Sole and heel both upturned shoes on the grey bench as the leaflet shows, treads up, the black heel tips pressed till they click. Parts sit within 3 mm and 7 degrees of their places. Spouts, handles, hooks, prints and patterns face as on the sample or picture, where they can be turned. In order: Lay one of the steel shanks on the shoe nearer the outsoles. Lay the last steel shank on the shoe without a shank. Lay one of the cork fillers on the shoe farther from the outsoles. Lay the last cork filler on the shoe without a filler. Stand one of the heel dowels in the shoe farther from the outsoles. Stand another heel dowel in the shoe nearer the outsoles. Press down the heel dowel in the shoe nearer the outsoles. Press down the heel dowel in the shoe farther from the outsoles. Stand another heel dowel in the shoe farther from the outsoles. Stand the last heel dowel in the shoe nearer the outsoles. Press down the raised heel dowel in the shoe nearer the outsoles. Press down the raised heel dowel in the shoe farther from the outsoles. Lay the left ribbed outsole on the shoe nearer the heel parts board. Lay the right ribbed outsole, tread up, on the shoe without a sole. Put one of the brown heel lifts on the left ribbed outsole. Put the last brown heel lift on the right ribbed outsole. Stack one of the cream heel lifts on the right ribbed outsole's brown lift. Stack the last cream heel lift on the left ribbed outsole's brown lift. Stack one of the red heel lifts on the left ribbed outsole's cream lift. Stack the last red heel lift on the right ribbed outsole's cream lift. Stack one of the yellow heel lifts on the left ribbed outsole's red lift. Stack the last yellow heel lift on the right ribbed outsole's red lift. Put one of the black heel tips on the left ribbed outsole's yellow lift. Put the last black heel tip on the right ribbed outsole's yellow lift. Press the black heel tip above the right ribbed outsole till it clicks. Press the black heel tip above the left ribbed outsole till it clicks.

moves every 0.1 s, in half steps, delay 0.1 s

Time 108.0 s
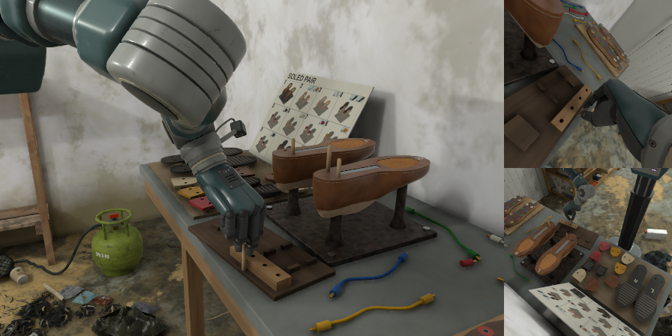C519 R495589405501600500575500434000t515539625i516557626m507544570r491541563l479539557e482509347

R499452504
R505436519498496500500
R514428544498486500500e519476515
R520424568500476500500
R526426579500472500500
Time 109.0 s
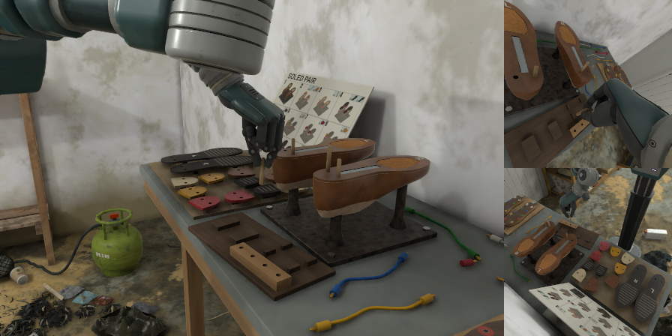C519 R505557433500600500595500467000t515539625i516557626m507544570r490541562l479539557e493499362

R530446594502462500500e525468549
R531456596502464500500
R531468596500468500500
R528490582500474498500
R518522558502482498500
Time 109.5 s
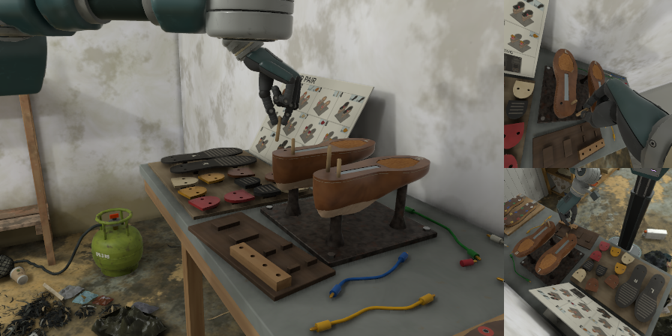C519 R513546456499600500600501497000t515539624i516557626m507544569r490541562l479539556e498494374

R507536531502490500500
R500532512
R498520502
hold
hold
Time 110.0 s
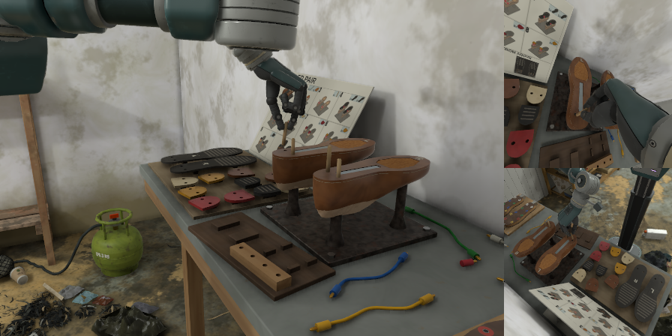C519 R516553464499600500600501506000t515539624i516557626m507544569r490541562l479539556e500497380

hold
hold
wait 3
R496500501501500494500
R496502499502500487500
R496504499504500487500
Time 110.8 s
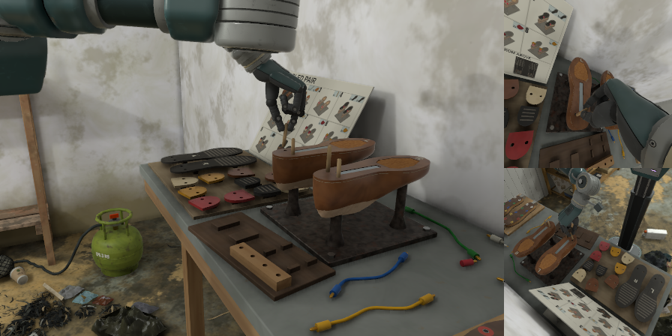C519 R516553464502600501600498506000t515539624i516557626m507544569r490541562l479539556e500497380

R496504499504500487500
R494504501
R496506501
R498508500
R498508500
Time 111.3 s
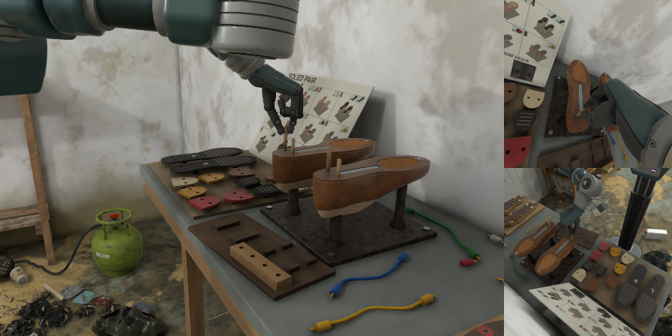C519 R516554464509600503599490506000t515539624i516557626m507544569r490541562l479539556e499499379

R496504501
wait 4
R496500501
R496502501
hold
hold
hold
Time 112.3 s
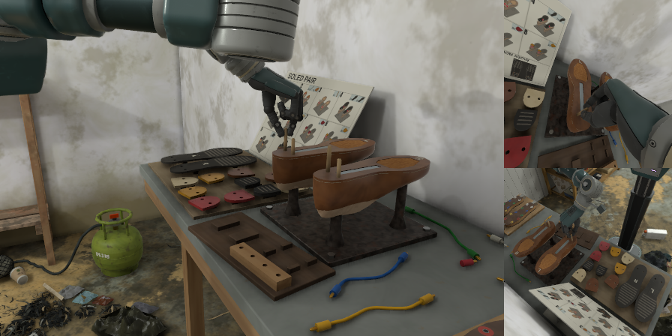C519 R516555464509600503599490506000t515539624i516557626m507544569r490541562l479539556e499500379

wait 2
R498500502t500502500i500497499
Rt500499500i500499500
Ri500501500
Rt500499500i500502500
Rt501498500i500503500
R498498500t501497500i500503500
Rt500494500i499505500m500500502r500500502l500500501
Rl500500502
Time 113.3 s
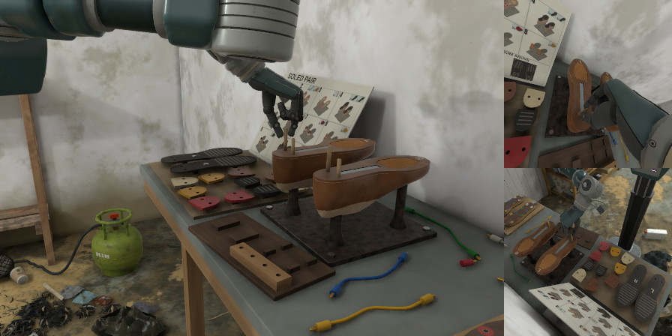C519 R516555464509600503599491506002t515535625i516561626m507544569r490541562l479539556e499500379

Ri499502500m500499503r500500502
Rm500500502r500500502l500500502
Rm500500502l501500501
Ri500499499
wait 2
R498492500e500492498
R496484501e500488500
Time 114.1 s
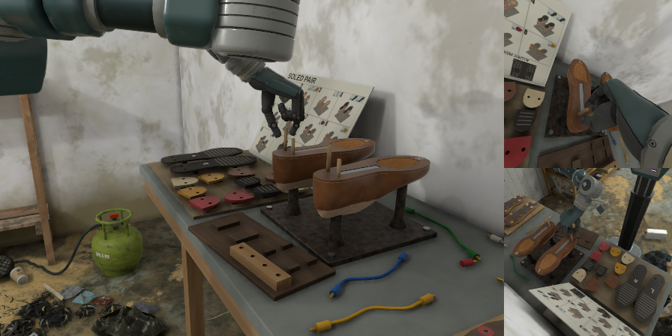C519 R516555464509600503599491506007t515531625i515562625m507544574r490541565l479539559e499499379

R496472501r500499501e501482494
R496464501
R498468500
R496478501
R496490501
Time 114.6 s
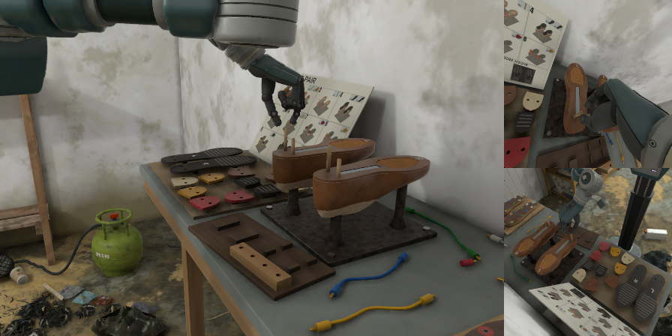C519 R516549464509600503599490506007t515531625i515562625m507544574r490540566l479539559e499496379

hold
R498498500
hold
Rt501500500i500501500
Rt515506499i499511501m499500505r500500501
Rt539522491i500538498m498511532r500498514l500498505
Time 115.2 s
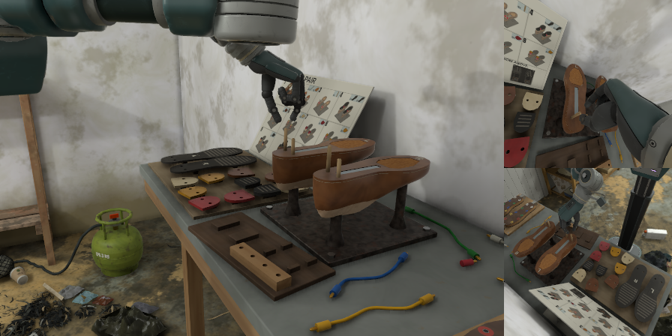C519 R516547464509600503599491506007t519532625i515565625m506544575r490540567l479539559e499495379

Rt547540476i506564485m496554551r497524546l497506528
Rt533552462i507560477m497598527r493575547l487540544
Rt502552458i509539476m500594492r493604510l478576523
Rt490534473i507517485r496577483l484574496
Rt490516487i505508492l494540484
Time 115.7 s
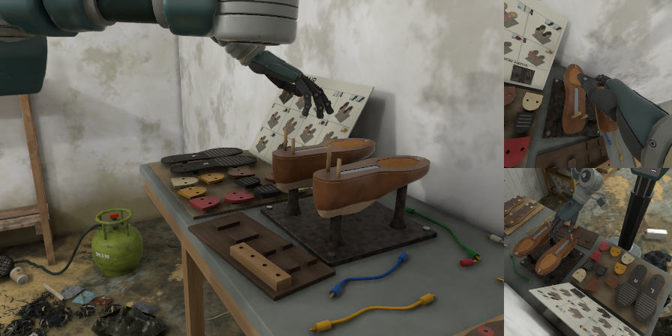C519 R516547464509600503599491506030t562599577i525640601m504649607r483637605l459609597e499495379

Rt494505497m501505495r500508492l501513489
R496500503m500502498
R499508506499496496500l502503496
R504518513500490490500t501500500i500500499
R507528519503480479500
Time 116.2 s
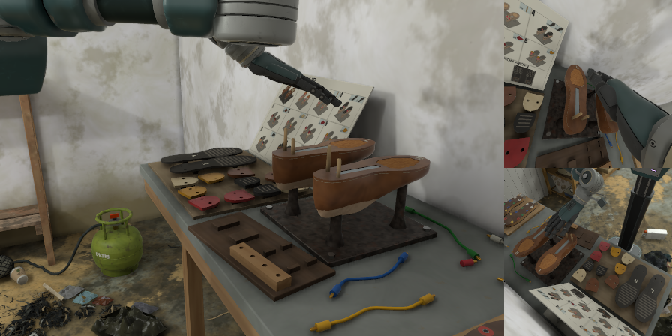C519 R517549465511599503599489508030t556604574i527644597m504653602r482645597l460622586e500496379

R510538525505472471500
R511542527508466464500t499500500
R511546527510464464500e491532481
R511552527511468470500t498501500i500500501e491532483
R512558524510476476500e493536493
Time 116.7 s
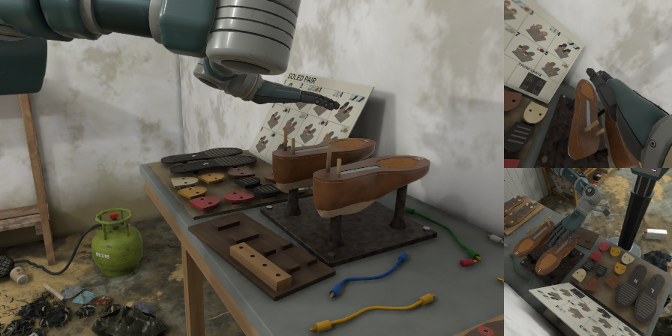C519 R521559472535592515587462532030t558603574i527644596m504653602r483645597l460622585e498502377

R507552517508486486500t498501500e494534499
R501536508e496522501
R498522502t501500500i500500499e498510502
R496518501t501500500
R496514501i500500499
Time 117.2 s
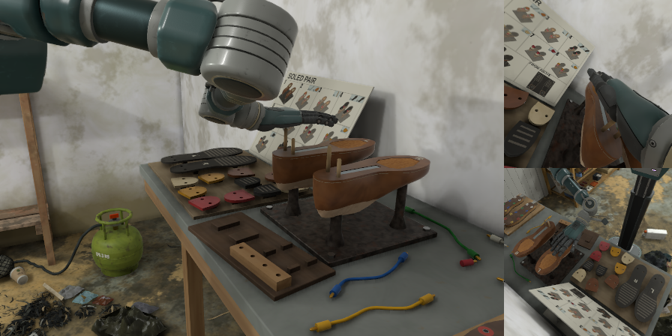C519 R523569475541588522580453538029t556604574i527643597m504653602r483645597l460622585e497509377

R498514500t501500500
R498518500t500499500
R496524499
R494530499t496501501
R494540499500500500500t497501500
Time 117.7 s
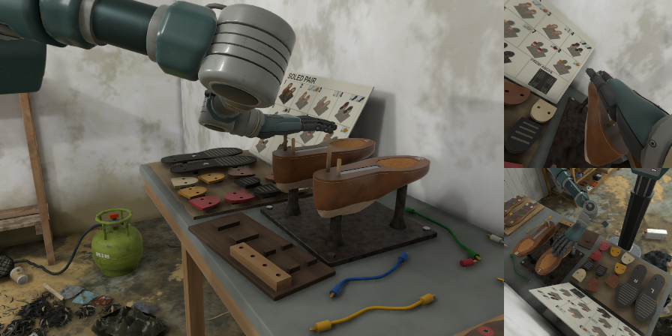C519 R522574474541588522580453538030t557603574i527643596m504653602r483645597l460622585e497512378

R498544500t494503500
R498540500t501500500
R496536501
R496540499e497516507
R498542500
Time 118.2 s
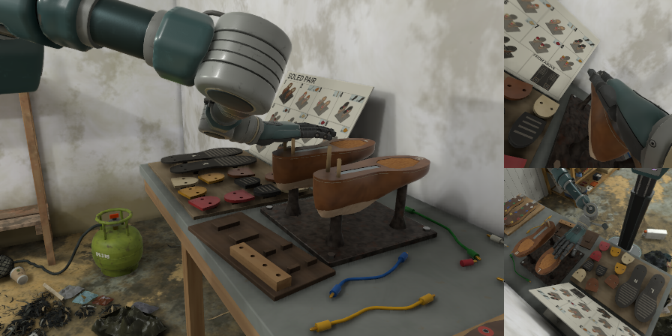C519 R523577474541589521580454538029t555604574i527643596m504653602r483645597l460622585e497514379

R498540500
hold
R498540500
hold
R498536500
R498526500
R498508500
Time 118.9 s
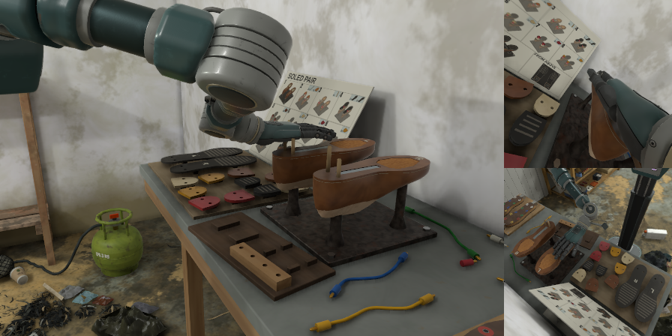C519 R522577474540589521580455539029t556604574i527643596m504653602r483645597l460622585e497513379

R498480500
R498458500e500484488
R496452501e502478489
R497464494
R504484485
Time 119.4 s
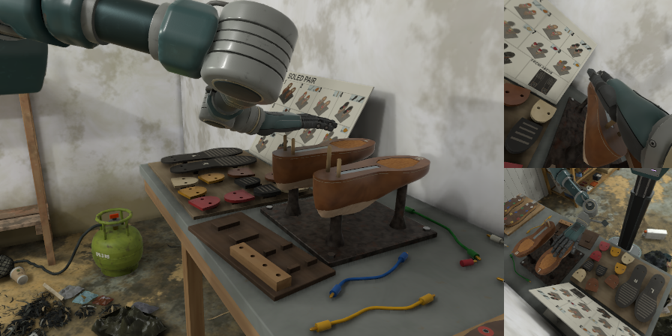C519 R522570475541589522580454538029t556604574i527643596m504653602r483645597l460622585e497509377

R515494469
R527500443
R535500423e473480426
R541498410e465474417
R543498409e462474419
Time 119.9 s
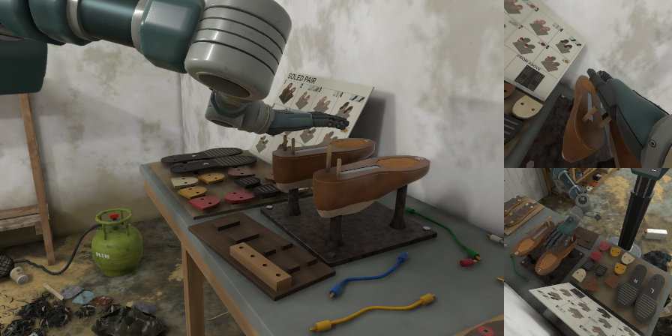C519 R528569463541588522580453538029t556604574i527643596m504653602r483645597l460622585e494506365

R542500412e459480426
R536500425e463482439
R525498447
R513500471
R504508489
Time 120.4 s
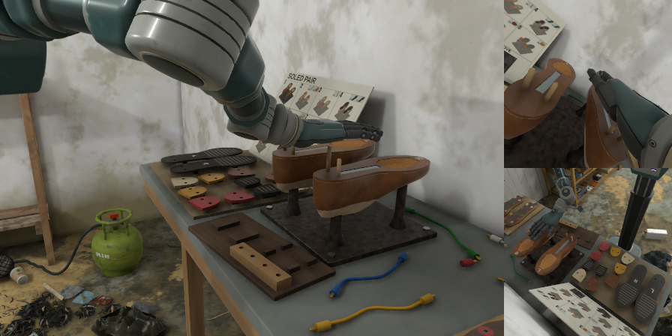C519 R539568442541588522580453538029t556604574i527643596m504653602r483645597l460622585e484501348

R500514498
R498516500
R498516500
R496518501
R494524501
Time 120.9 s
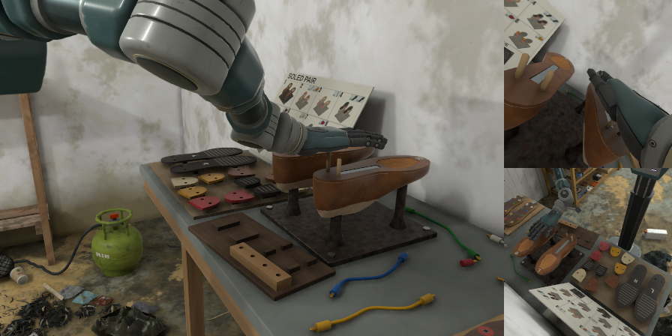C519 R540572440541588522580453538029t556604574i527643596m504653602r483645597l460622585e484503348

R494534499
R495542497
R497540496
R495546495
R495552495
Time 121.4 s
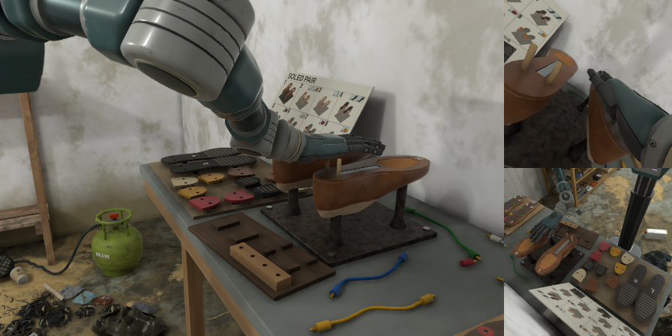C519 R539575441541589521580454539029t556604574i527643596m504653602r483645597l460622585e485504350

R497554496
R497554496
hold
R497554494
hold
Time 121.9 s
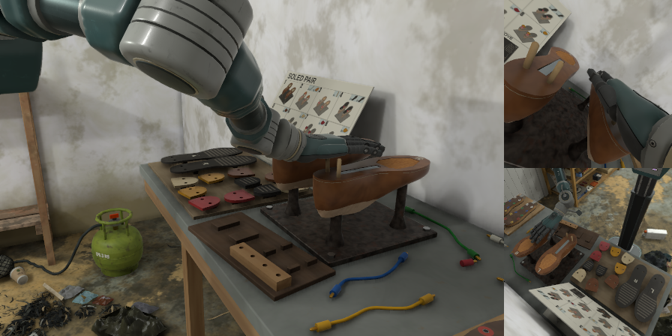C519 R539575441540589520580455540029t556604574i527643596m504653602r483645597l460622585e485504350

R497550494
R497544494
R497536494
R497526494
R497518494e495508495
R496512490e495502495
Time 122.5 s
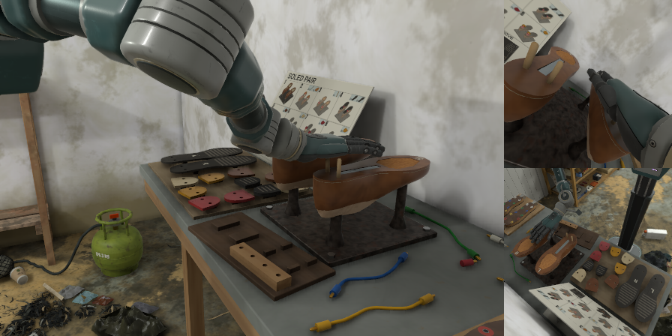C519 R539575441539590520580456540029t556604574i527643596m504653602r483645597l460622585e485504349

R496510487
R498516488
R497524492
R495532497
R496532499
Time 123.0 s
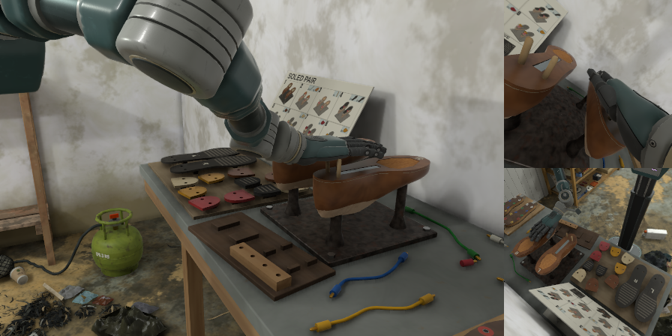C519 R539576438541589521580454539029t556604574i527643596m504653602r483645597l460622585e484503348

hold
hold
R497506496
R497486496
R500468498
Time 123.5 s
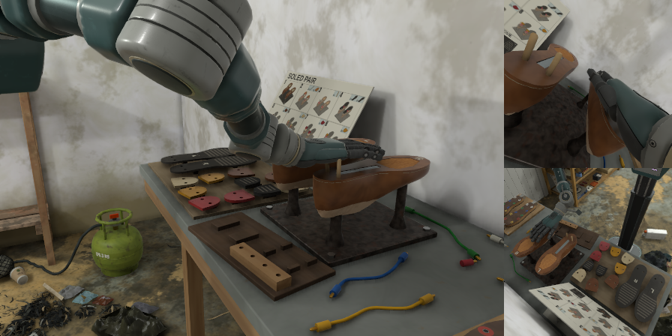C519 R538577438540589520580455539029t556604574i527643596m504653602r483645597l460622585e484504348

R498456500
R495466509
R497486517
R501504516
R501514508
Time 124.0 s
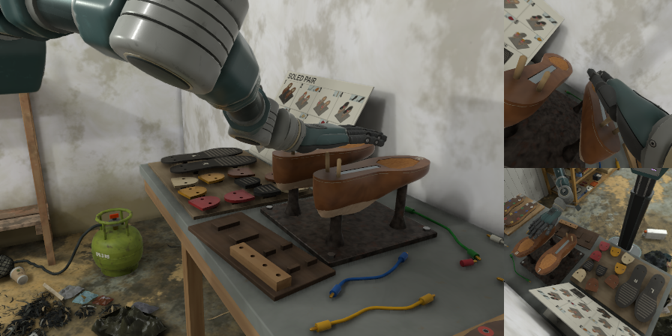C519 R539570440541588522580453538029t556604574i527643596m504653602r483645597l460622585e483502347

R498516500
R496514499
R496516501
R496518501
R496522501e505504507
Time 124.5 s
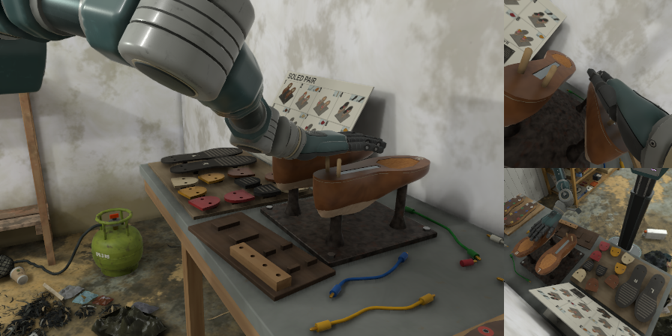C519 R539574440541588522580453538029t556604574i527643596m504653602r483645597l460622585e484504348

R496524501
R496528501
R496536501
R496540501
R496538503
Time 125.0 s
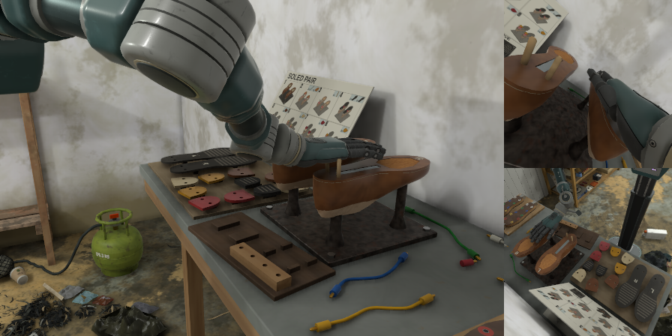C519 R539577440541588522580453538029t556604574i527643596m504653602r483645597l460622585e485504350

R494538503
hold
hold
R495524505
R494506503
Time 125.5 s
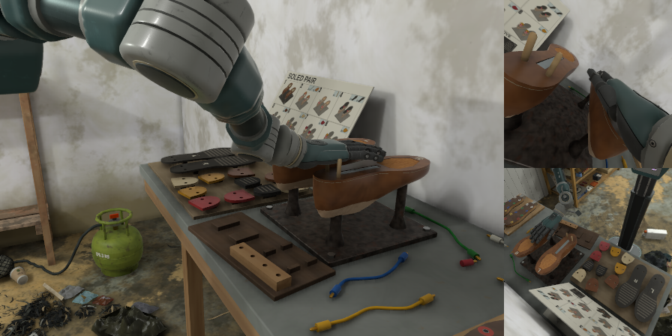C519 R539577439540589521580454539029t556604574i527643596m504653602r483645597l460622585e485504350

R493474495499502504500
R489442486492502514500
R486420478488502524500e483444472
R481422475483500533500
R481424475480500536500
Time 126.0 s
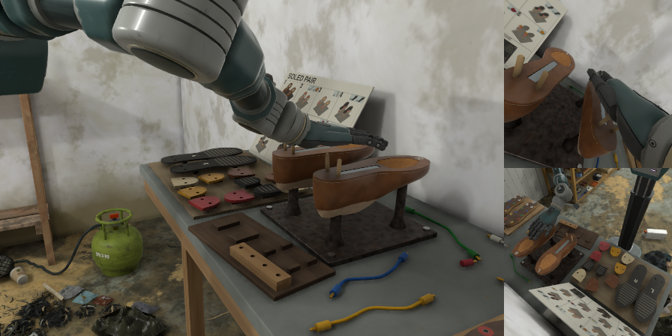C519 R537566436527595514586470541029t556604574i527643596m504653602r483645597l460622585e481494344

R483426474478498538500
R484436480483498533500
R485454486490498522500
R488476492
R493490497498500502500
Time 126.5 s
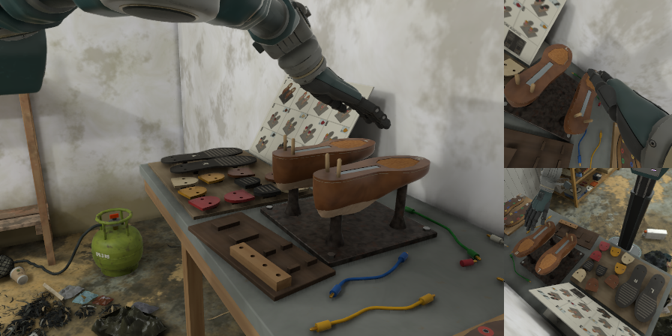C519 R533551430501600500590499544029t556604574i527643596m504653602r483645597l460622585e480488342

hold
hold
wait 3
R496502501
hold
hold
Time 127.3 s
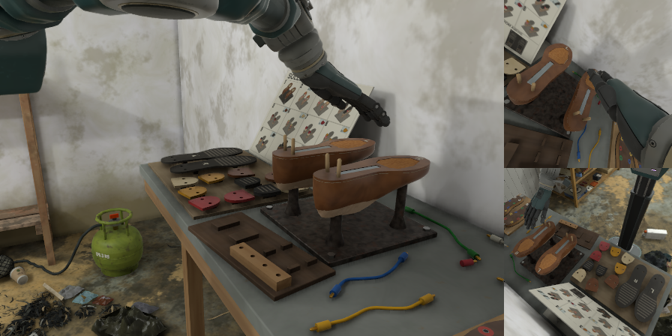C519 R533550429500600500590500544029t556604574i527643596m504653602r483645597l460622585e480488342

hold
Rt501500500i500500501
Rt513490506i499495507m500497503r500498503
Rt522467521i498483517m501486512r501475518l501490509
Rt512437539i498473522m502469520r504423517l507453519
Rt476417544i498474518m502465518r507403479l516424497
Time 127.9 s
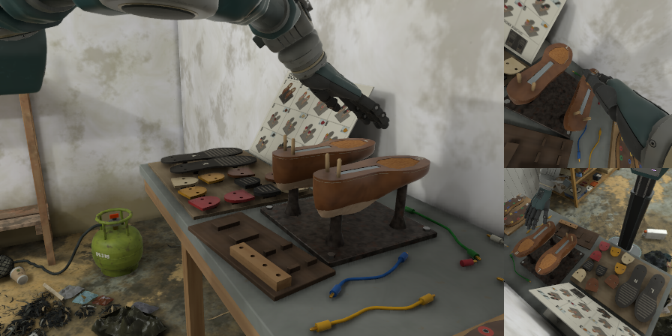C519 R533551429500600500590500544035t569592582i526637604m504648607r483638605l460620588e480488342

Rt440417528i499480511m501470510r506431450l516434468
Rt447446510i499488506m500483503r503475454l519471461
Rt470473498l507496477
Rt490491497m500498500l501500493
R498496502t496504500i500493501m500496500l500500496
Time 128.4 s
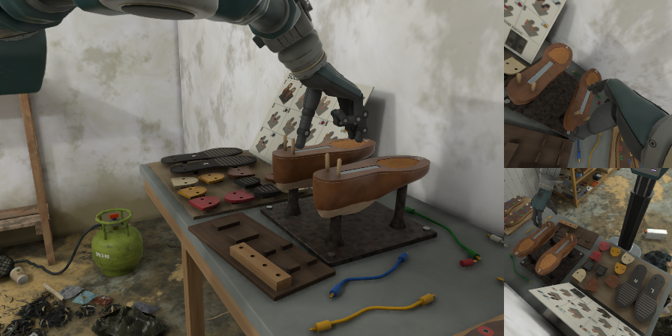C519 R533551429500600500590500544096t518489624i524606624m506607625r490540567l479539563e480488342

R498488500t498511501i500488501m500491500
R495478505t499508501i500491501m500488500
R487464517500498500500t500506500i500495500m500489500
R477458534500494500500t500504500i500496500m500495500
R464468563500486500500i500499500m500499500l501500499e523478528
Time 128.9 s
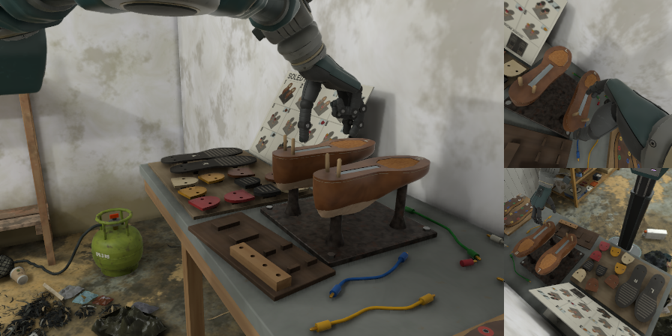C519 R532546431500600500590500544080t515499624i524594626m506594625r490540566l478539560e480487342

R450486586500480500500t500509500i500495500m500496500r500501498l501500498
R444500599498476500500t500501500i500499500m500499500r500501500l501500500
R442510601498474500500
R442516601500470500500r500500501
R440520600502466500500e537494571
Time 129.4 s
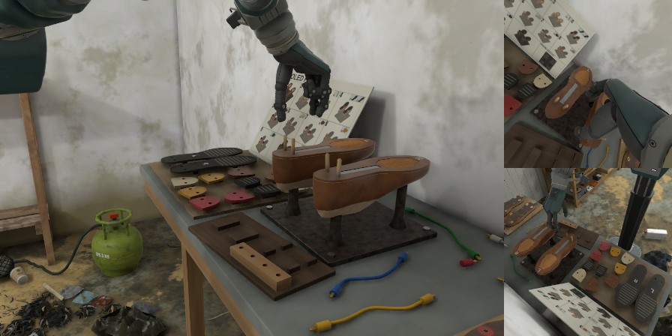C519 R520543452500600499580500560072t515504624i524590625m506591625r490541566l479539560e490483356

R442520599502464500500e534492577
R442522599500464500500
R442526599500462500500
R444528599502460500500
R444530597502460500500e519512586
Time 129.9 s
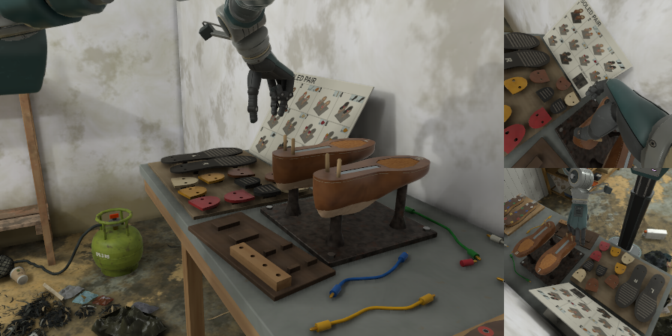C519 R506549479500600499557500582073t515503624i524591625m506591625r490540566l479539560e499482378

R444530597502460500500e514512593
R444530597500460500500e508510596
R444532597500458500500
R444534597502458500500
R445534595502460500500
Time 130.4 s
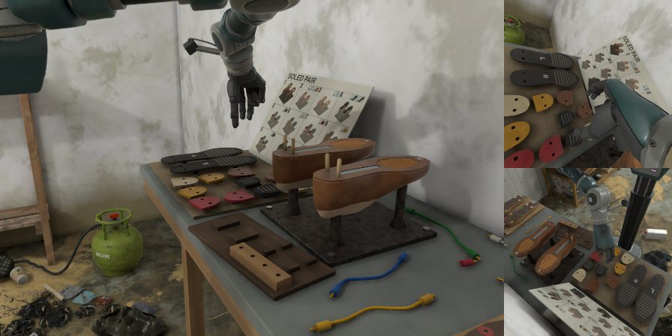C519 R491558504500600499523501597074t515503624i524591625m506591625r490540566l479539560e502485403

R445538595500462500500e484528598
R445538595500462500500e477532601
R445540595502464500500e470542597
R445542595502466500500
R447544592502468500500
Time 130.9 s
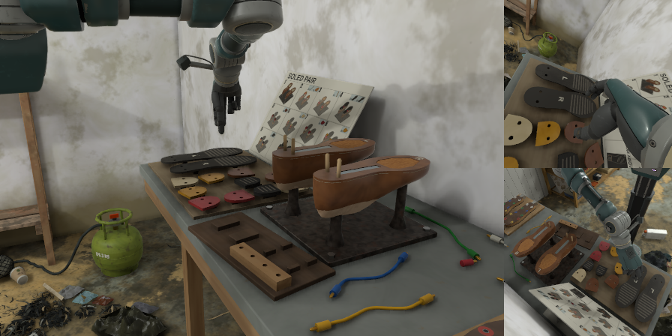C519 R476569532499600499484500599074t515503624i524591625m506591625r490540566l479539560e494497434

R447550590502470500500
R450552588502472498500e429588583
R455556579502476498500e418594579
R467558558500482500500e419576563
R478554536500488500500e433548548
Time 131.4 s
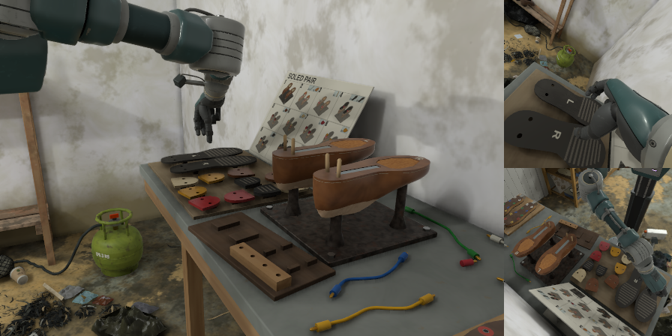C519 R464581553499600500462500592074t515503624i524591625m506591625r490540566l479539560e480514452

R489540516
R497526505
R502512500
hold
hold
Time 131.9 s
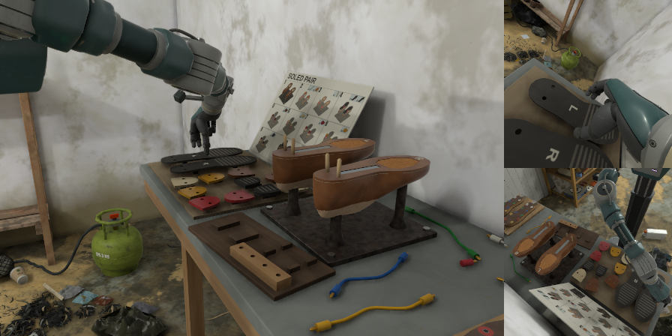C519 R461591558499600499457500590074t515503624i524591625m506591625r490540566l479539560e470522459

hold
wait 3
R499496496
hold
hold
hold
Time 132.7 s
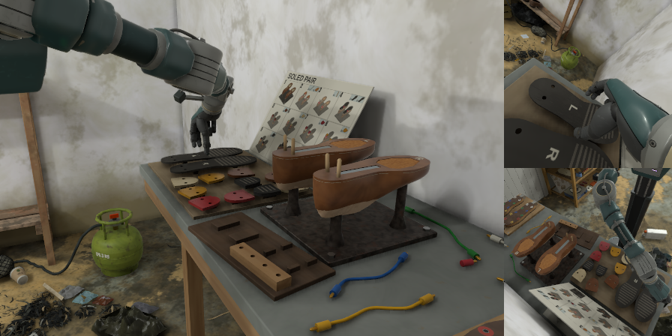C519 R461591558499600499457500590074t515503624i524591625m506591625r490540566l479539560e470522459

R497510496
R499520496
R499526496
R500522498
R498514498
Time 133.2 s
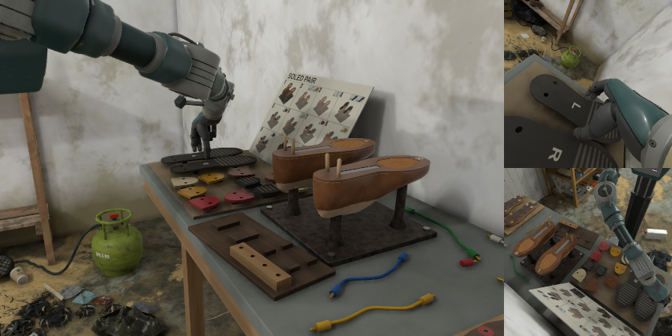C519 R461595558499600499457500590074t515503624i524591625m506591625r490540566l479539560e469524459

hold
hold
R499500496
Rt500503500i500497500m500497500
Rt500505500i500495500m500495500
